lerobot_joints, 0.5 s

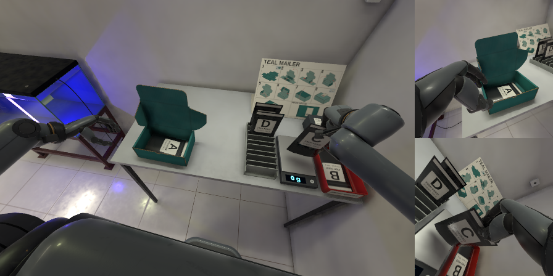R joints 15 65 -25 127 20 -74 42, 570 -303 1042, 20 -30 -93, 98 10 17, 0, tips 17 41 123, 24 54 125, 6 52 124, -13 49 121. L joints -50 60 38 124 104 -42 -4, 395 442 1003, 18 -49 -85, -98 -5 -18, 40, tips 17 -19 123, 26 -75 125, 6 -75 124, -15 -75 121. Torso joints 716. Base. Camera 123 18 1463, 59 14 -79, 23 -97 0
{"right_j1.pos": 15.1, "right_j2.pos": 64.7, "right_j3.pos": -25.3, "right_j4.pos": 126.8, "right_j5.pos": 20.3, "right_j6.pos": -73.7, "right_j7.pos": 41.6, "right_grip.pos": 0, "right_thumb_x.pos": 17.1, "right_thumb_y.pos": 41.2, "right_thumb_z.pos": 122.6, "right_index_x.pos": 24.1, "right_index_y.pos": 53.9, "right_index_z.pos": 124.7, "right_middle_x.pos": 5.6, "right_middle_y.pos": 51.5, "right_middle_z.pos": 124.1, "right_ring_x.pos": -12.8, "right_ring_y.pos": 49.0, "right_ring_z.pos": 120.6, "left_j1.pos": -49.6, "left_j2.pos": 60.1, "left_j3.pos": 37.9, "left_j4.pos": 123.8, "left_j5.pos": 104.2, "left_j6.pos": -42.1, "left_j7.pos": -4.1, "left_grip.pos": 42, "left_thumb_x.pos": 17.0, "left_thumb_y.pos": -18.6, "left_thumb_z.pos": 123.3, "left_index_x.pos": 26.1, "left_index_y.pos": -74.7, "left_index_z.pos": 124.6, "left_middle_x.pos": 5.6, "left_middle_y.pos": -75.3, "left_middle_z.pos": 124.4, "left_ring_x.pos": -15.1, "left_ring_y.pos": -75.5, "left_ring_z.pos": 121.1, "t1.pos": 716.3, "forward.pos": 0.0, "left.pos": 0.0, "turn_left.pos": 0.0}

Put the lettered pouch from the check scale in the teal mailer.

{"right_j1.pos": 1.1, "right_j2.pos": 73.5, "right_j3.pos": -8.2, "right_j4.pos": 134.5, "right_j5.pos": 36.7, "right_j6.pos": -54.1, "right_j7.pos": 32.4, "right_grip.pos": 0, "right_thumb_x.pos": 22.8, "right_thumb_y.pos": 75.4, "right_thumb_z.pos": 103.3, "right_index_x.pos": 22.1, "right_index_y.pos": 31.0, "right_index_z.pos": 112.6, "right_middle_x.pos": 5.6, "right_middle_y.pos": 41.1, "right_middle_z.pos": 118.4, "right_ring_x.pos": -12.8, "right_ring_y.pos": 44.2, "right_ring_z.pos": 118.1, "left_j1.pos": -49.8, "left_j2.pos": 60.0, "left_j3.pos": 38.1, "left_j4.pos": 124.0, "left_j5.pos": 104.1, "left_j6.pos": -42.0, "left_j7.pos": -4.1, "left_grip.pos": 42, "left_thumb_x.pos": 17.1, "left_thumb_y.pos": -18.3, "left_thumb_z.pos": 123.4, "left_index_x.pos": 26.1, "left_index_y.pos": -74.3, "left_index_z.pos": 124.6, "left_middle_x.pos": 5.6, "left_middle_y.pos": -75.2, "left_middle_z.pos": 124.4, "left_ring_x.pos": -15.5, "left_ring_y.pos": -75.2, "left_ring_z.pos": 121.1, "t1.pos": 716.4, "forward.pos": 0.0, "left.pos": 0.0, "turn_left.pos": 0.0}
